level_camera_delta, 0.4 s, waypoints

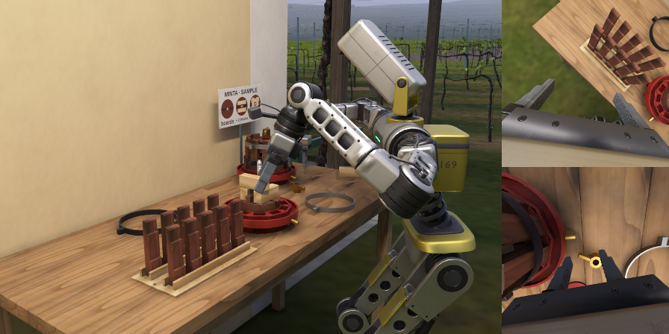R 181 495 1890, 5 99 12, 89 1 -46, 50. L 23 313 1061, -44 90 4, 9 0 100, 110. Base. Camera 598, 0 26 97, 100 1 0

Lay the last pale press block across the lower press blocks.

R501501501500500500500 L499500502500500500500 B520498392
